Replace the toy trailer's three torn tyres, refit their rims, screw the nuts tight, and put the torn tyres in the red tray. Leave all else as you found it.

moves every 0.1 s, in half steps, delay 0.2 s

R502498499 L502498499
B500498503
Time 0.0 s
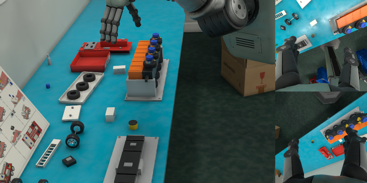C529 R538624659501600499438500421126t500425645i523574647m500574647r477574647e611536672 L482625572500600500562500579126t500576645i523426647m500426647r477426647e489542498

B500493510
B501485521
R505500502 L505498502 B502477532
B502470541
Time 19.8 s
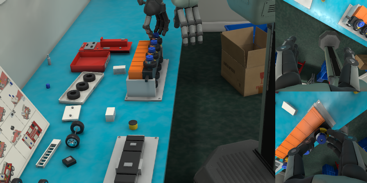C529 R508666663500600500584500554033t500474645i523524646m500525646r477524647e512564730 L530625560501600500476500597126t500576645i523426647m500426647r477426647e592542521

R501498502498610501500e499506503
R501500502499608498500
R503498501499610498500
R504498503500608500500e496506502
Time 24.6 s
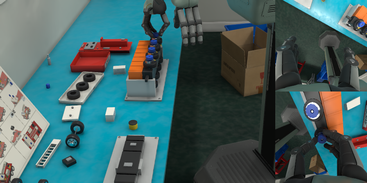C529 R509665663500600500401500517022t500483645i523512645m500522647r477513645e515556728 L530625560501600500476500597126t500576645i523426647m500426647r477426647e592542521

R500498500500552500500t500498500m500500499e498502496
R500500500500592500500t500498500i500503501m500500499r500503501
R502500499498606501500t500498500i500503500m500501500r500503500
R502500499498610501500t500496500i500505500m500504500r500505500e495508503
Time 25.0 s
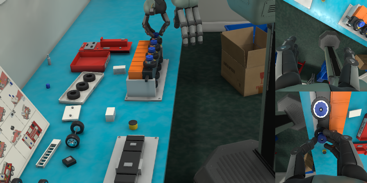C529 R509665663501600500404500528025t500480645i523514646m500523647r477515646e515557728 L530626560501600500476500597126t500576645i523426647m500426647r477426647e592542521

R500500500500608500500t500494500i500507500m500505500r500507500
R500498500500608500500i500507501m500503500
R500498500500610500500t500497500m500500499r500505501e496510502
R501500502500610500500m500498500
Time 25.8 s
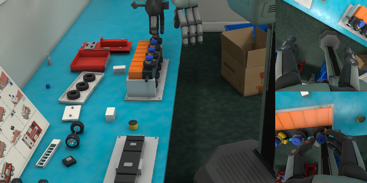C529 R508666663500600500535500594034t500474645i523524647m500525647r477524647e513561729 L530625560501600500476500597126t500576645i523426647m500426647r477426647e592542521

R501500502499610498500e496510502
R501500502498610501500
R501498502498610501500
R503498501500608500500e495510503
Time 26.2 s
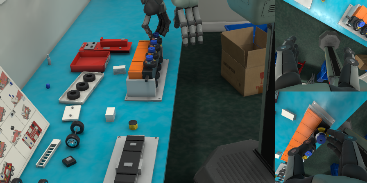C529 R508666663500600500592500538033t500474645i523524647m500525647r477524647e513563731 L530625560501600500476500597126t500576645i523426647m500426647r477426647e592542521

R502500504499608498500
R503500501500608500500e496504502
R503500501500608500500
R504498503500610500500
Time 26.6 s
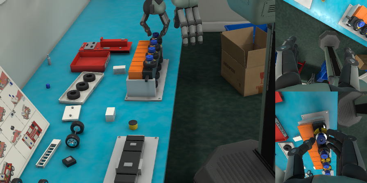C529 R508666664500600500591500459033t500474645i523524647m500525647r477524647e512565731 L530625560501600500476500597126t500576645i523426647m500426647r477426647e592542521

R504500503500610500500e496508502
R503500501498610501500
R503498501498608501500e498506501
R504498500499608498500
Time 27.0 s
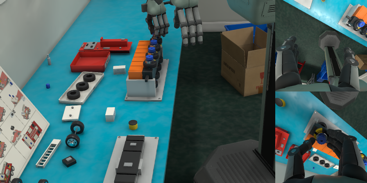C529 R508666664500600500532500405033t500474645i523524647m500525647r477524647e512567732 L530625560501600500476500597126t500576645i523426647m500426647r477426647e592542521

R504500500499610498500e497506499
R504500500500610500500t500503500i500498500m500498500r500497500
R504498500498608501500t500505500i500495500m500495500r500495500
R502500499498594501500t500505500r500495500e497506499
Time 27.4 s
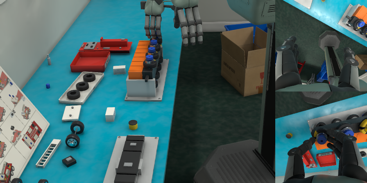C529 R509666664500600500452500412033t500474645i523524647m500525647r477524647e511568732 L530626560501600500476500597126t500576645i523426647m500426647r477426647e592542521

R501500502500554500500t500505500i500495500m500495500r500495500
R503498501500518500500t500501500i500501500m500499500r500499500
Rt500503498i500499499m500498499r500499499
Rt500507497i500497499m500495498r500497499
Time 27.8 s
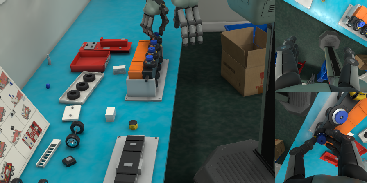C529 R509666664500600500413500450025t500479645i523519647m500522647r477519647e511569732 L530625560501600500476500597126t500576645i523426647m500426647r477426647e592542521

R501498502500486500500t500512495i500494498m500492497r500495498
R501498502500448500500t500510497
R501498502501414502500t500510497i500496499m500491498r500496499
R501498502501400502500e502492495
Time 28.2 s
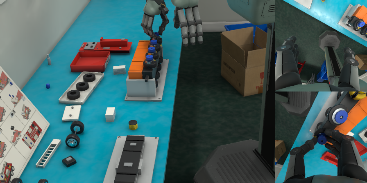C529 R509666664500600500418500442022t500482643i523516645m500522647r477515645e511569732 L530625560501600500476500597126t500576645i523426647m500426647r477426647e592542521

R500498500500396500500i500498500m500490498r500498500
R500498500500398500500m500489497r500498500
R500498500500398500500t500509497e502492495
R501498497503396501500i500499500
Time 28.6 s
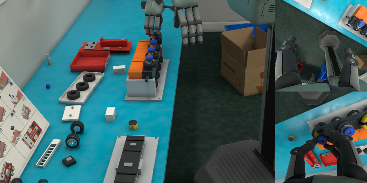C529 R509666664500600500479500402022t500483644i523513645m500523647r477512645e512568733 L530625560501600500476500597126t500576645i523426647m500426647r477426647e592542521

R501498497503396501500t500510497m500489497
R502498499500396500500i500499500e503492496
R502498499500398500500
R504498498500398500500t500509496
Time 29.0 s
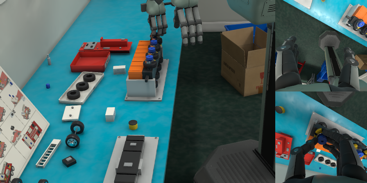C529 R508666664500600500554500416022t500483644i523512645m500522647r477511645e512566732 L530625560501600500476500597126t500576645i523426647m500426647r477426647e592541521

R504498498500396500500t500508497i500501500e502494495
R504498498500396500500m500490497r500501500
R504498498501398502500t500507498m500491498
R504498500501396502500e502490490
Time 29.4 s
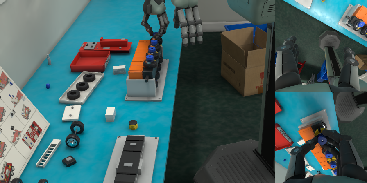C529 R508666664500600499597500478022t500483644i523512645m500522647r477511645e513564731 L529626560501600500476500597126t500576645i523426647m500426647r477426647e592542521

R504498500502398499500t500508497
R504500500502396499500
R505500502500396500500e502492495
R505498502500396500500t500508497
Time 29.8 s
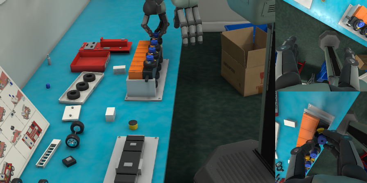C529 R508666663500600500585500552022t500482645i523513645m500522647r477512645e513563730 L530625560501600500476500597126t500576645i523426647m500426647r477426647e592541521

R506498504501396502500
R506500504501396502500e502492495
R506500504500396500500
R506498504502396499500
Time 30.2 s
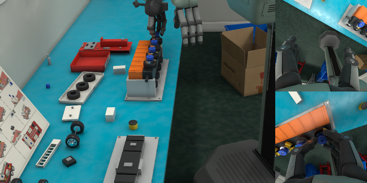C529 R508666663500600500524500597022t500482644i523513645m500522647r477512645e514560729 L530626560501600500476500597126t500576645i523426647m500426647r477426647e592541521

R504498505503398501500e503490492
R504500505501396502500
R504500505500398500500
R503498505500398500500e505490496
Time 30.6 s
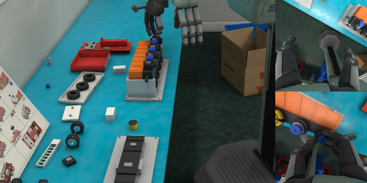C529 R509666663500600500449500586022t500482644i523513645m500522647r477512645e514559728 L530626560501600500476500597126t500576645i523426647m500426647r477426647e592542521

R502498504502410499500
R502494504502448499500
R502492504500484500500
hold
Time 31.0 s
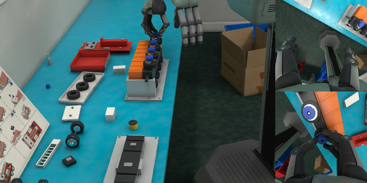C529 R509665663500600500406500534022t500483644i523513645m500523647r477512645e515557727 L530625560501600500476500597126t500576645i523426647m500426647r477426647e592541521

hold
R501498502500500500500
hold
hold
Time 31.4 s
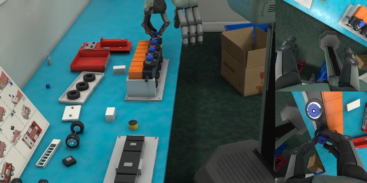C529 R509665663500600500405500532022t500483644i523513645m500523647r477512645e515556728 L530625560501600500476500597126t500576645i523426647m500426647r477426647e592541521

R503486501500520500500
R502476499500542500500
R501474493500556500500
R499480483500564500500t500507498m500489497e499492485
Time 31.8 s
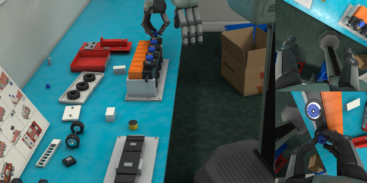C529 R509663663500600500409500541022t500483644i523513645m500523647r477512645e516556729 L530625560501600500476500597126t500576645i523426647m500426647r477426647e592541521

R497490470500568500500e492494473
R496496464500568500500e485500465
R495500462500568500500e485504463
R495500462498566501500t500506498i500500501m500490497
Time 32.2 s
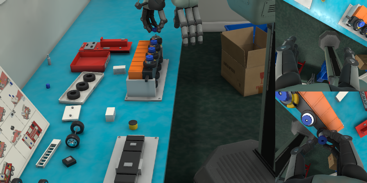C529 R508660658501600500439500579022t500483644i523513645m500523647r477512645e515555724 L530625560501600500476500597126t500576645i523426647m500426647r477426647e592541521

R497498461498568501500t500505498
R498498463500568500500i500501501r500501501
R495498462500568500500t500504499m500491498
R495498462498566501500m500492498
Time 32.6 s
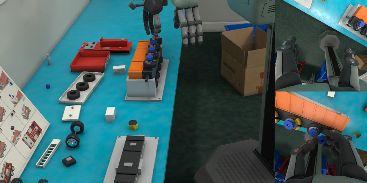C529 R507660650500600500485500599022t500483644i523513645m500523647r477512645e512556716 L530625560501600500476500597126t500576645i523426647m500426647r477426647e592542521

R495500462498568501500t500504499i500501500e489506463
R496500464500568500500t500503499r500501500
R496498464500568500500i500501500m500493498
R495498462498568501500t500502499i500501500
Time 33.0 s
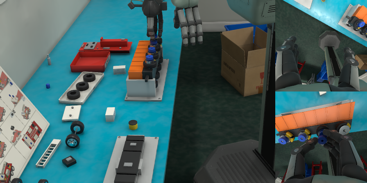C529 R505660641500600500535500594023t500483645i523514646m500523648r477513646e509558708 L530625560501600500476500597126t500576645i523426647m500426647r477426647e592541521

R495498462498568501500m500492498
R496500464500568500500t500504499
R496500464500566500500t500506498i500499500m500492498r500499500e494510463
R495500467498560501500t500507498m500491498e495510467
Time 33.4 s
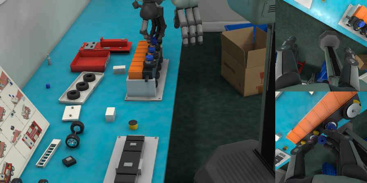C529 R504660633500600500577500564023t500482645i523515646m500522647r477514646e507561701 L530626560501600500476500597126t500576645i523426647m500426647r477426647e592542521

R497506479498540501500e494512478
R500514491500522500500m500491497r500499500
R502516499t500505498m500491497
R501512502t500504499m500492498
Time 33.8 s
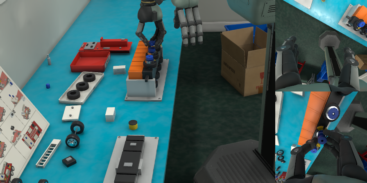C529 R503661627500600500595500531022t500483645i523514646m500522648r477513646e505563696 L530625560501600500476500597126t500576645i523426647m500426647r477426647e592541521

R501506502498500501500t500503499i500501500r500501500
Rm500493498
Rt500502499
Rt500503499
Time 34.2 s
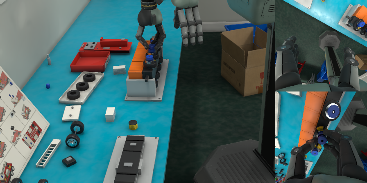C529 R503663626500600500596500529022t500482645i523514646m500522647r477513646e505564696 L530625560501600500476500597126t500576645i523426647m500426647r477426647e592541521

Rt500505499m500492498
Rt500507498i500499500m500491498r500499500
hold
Rt500498502i500511503m500499501r500511504
Rt500477506i500539506m500518504r500539506
Rt500457505i500567497m500533503r500568496
Rt500449499i500572483m500547498r500568487
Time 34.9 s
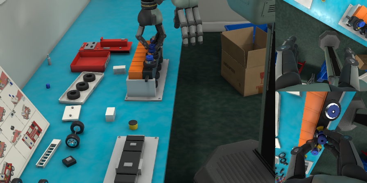C529 R502663626500600500596500529025t500481646i523520648m500523648r477518648e505564696 L530626560501600500476500597126t500576645i523426647m500426647r477426647e592541521

Rt500459495i500551479m500537495r500553479
Rt500477494i500527484
Rt500488496i500512491r500513490
Rt500493498i500506495r500507494
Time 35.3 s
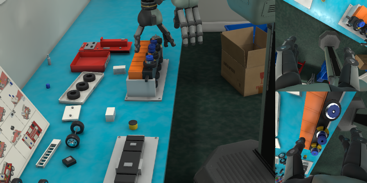C529 R503663626500600500596500529118t500433648i523594636m500569648r477593637e505564695 L530625560501600500476500597126t500576645i523426647m500426647r477426647e592541521

Ri500502498
R502492504500502500500t500502499m500497500r500502498
R502480504500506500500t500507499m500493500
R503474510500510500500t500510499m500490500
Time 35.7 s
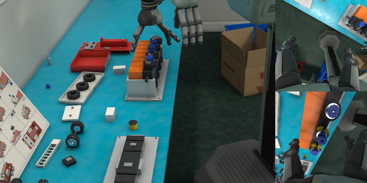C529 R503663626500600500596500529126t500424645i523602630m500573646r477603629e505564696 L530625560501600500476500597126t500576645i523426647m500426647r477426647e592541521

R505478529500514500500t500510499m500490500
R509486551500518500500t500510500m500490500
R513494578500524500500t500508500m500489500e510490568
R514498595500528500500t500507500m500489500e521480585
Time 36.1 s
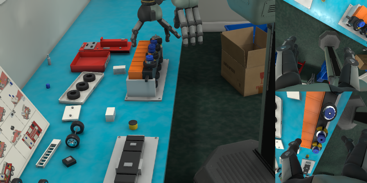C529 R503659630500600500598500521108t500436645i523602629m500562647r477602629e506562702 L530626560501600500476500597126t500576645i523426647m500426647r477426647e592541521

R517498600500530500500t500506500m500488500e524488593
R518498598500530500500t500506499m500488497e522502593
R514500584499524498500t500507500m500488493e523508580
R510504566501520497500t500508500m500489489e518512560
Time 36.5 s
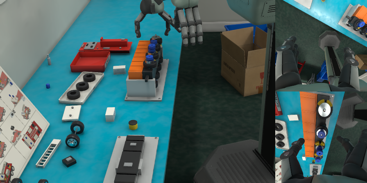C529 R506658650499600500600501499087t500444645i523602629m500548647r477602629e511560722 L530625560501600500476500597126t500576645i523426647m500426647r477426647e592542521

R507512543502514499500t500509499m500490487
R506520526t500509496m500490490
R503520512500502500500t500510493m500496495
R504514503t500509490m500497498
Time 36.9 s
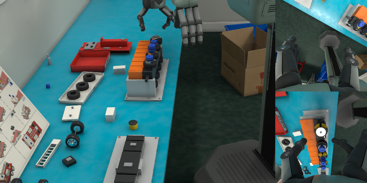C529 R508660663500600500599500486064t500452645i523602629m500533634r477602629e514563732 L530625560501600500476500597126t500576645i523426647m500426647r477426647e592542521

Rt500510487m500497500
R502500499t500510490
Rt500508494m500499500
Rt500498504i500499501m500496499r500499501
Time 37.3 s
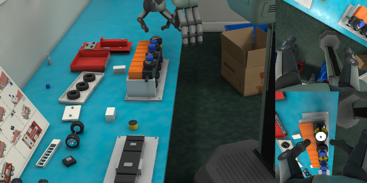C529 R509663664500600499599500485046t500465633i523602629m500528631r477602629e513564733 L530625560501600500476500597126t500576645i523426647m500426647r477426647e592542521

Rt500494504i500501500m500499500r500501500
Rt500498499
Rt500503496
Rt500505497
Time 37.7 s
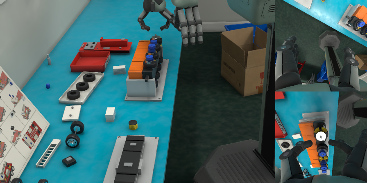C529 R508663664500600500599500485043t500466633i523603629m500526631r477603629e513564732 L530625560501600500476500597126t500576645i523426647m500426647r477426647e592542521

R503502501
R502514499t500504500
R502526499
R502534499
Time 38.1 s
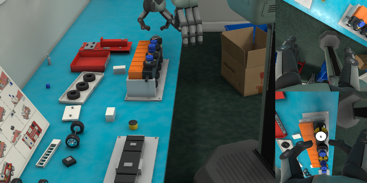C529 R508664664500600499599500486039t500470629i523602630m500526631r477602630e513565732 L530625560501600500476500597126t500576645i523426647m500426647r477426647e592542521

R502534499
R502526499
R503514501t500502500m500497500r500501499
R503504501t500504500m500496500
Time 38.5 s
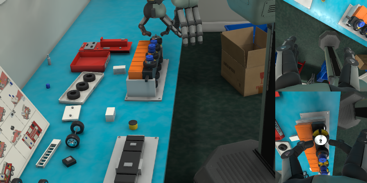C529 R508671663501600500599499485037t500472629i523602630m500526631r477602630e510569730 L529625560501600500476500597126t500576645i523426647m500426647r477426647e592542521

R503500501t500502500m500499500
Rt500502498i500500499m500496498r500500499
R503500501t500505497i500497502m500491496r500498502
R503506501t500508496i500494505m500486493r500495504
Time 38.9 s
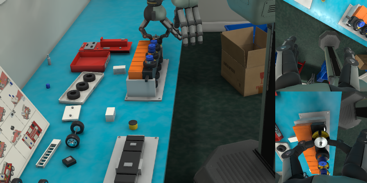C529 R509672663500600500599500486033t500474630i523602630m500524631r477601631e510570730 L530625560501600500476500597126t500576645i523426647m500426647r477426647e592542521

R501508502i500494505m500487494r500494505
Rt500508497i500495504m500487495r500493505
Ri500496503r500493505
hold
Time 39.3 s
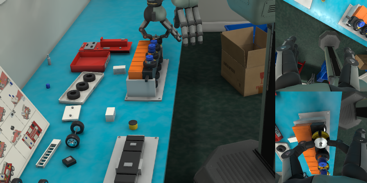C529 R509673663500600499599500486029t500475628i523593637m500522629r477595635e510570730 L530625560501600500476500597126t500576645i523426647m500426647r477426647e592542521

Ri500497502r500494504
hold
hold
R503496501
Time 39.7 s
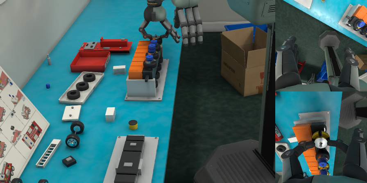C529 R508673663500600499599500486029t500475628i523590640m500522629r477588640e510570730 L530625560501600500476500597126t500576645i523426647m500426647r477426647e592542521

R503490501i500499501
R503488501e504488498
R503488501
hold
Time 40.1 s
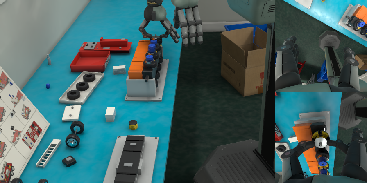C529 R509672663500600500599500485029t500475628i523589640m500522629r477586642e510569730 L529626560501600500476500597126t500576645i523426647m500426647r477426647e592542521

hold
hold
R501484502
R502470499
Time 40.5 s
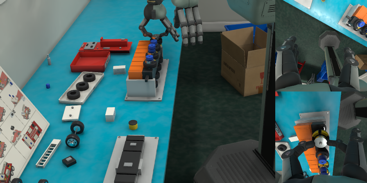C529 R509671663500600500599500486029t500475629i523587641m500521629r477586642e511568731 L530625560501600500476500597126t500576645i523426647m500426647r477426647e592541521

R500466487
R497470470
R494482450
R490492432
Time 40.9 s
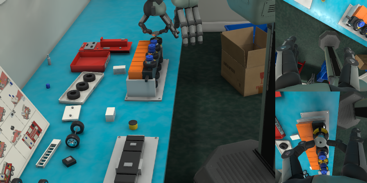C529 R508665661500600499599500486029t500475629i523587642m500521630r477586642e511565729 L530625561501600500476500597126t500576645i523426647m500426647r477426647e592541521

R492498433
R494500445e489494439
R497508466
R499514485
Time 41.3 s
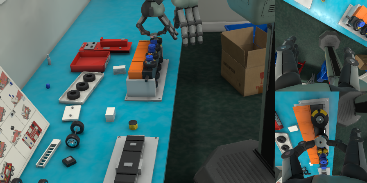C529 R506664648500600500599500485029t500475629i523587642m500521630r477586642e507563715 L529626560501600500476500597126t500576645i523426647m500426647r477426647e592541521

R501516497
R501512502
R501508502
hold
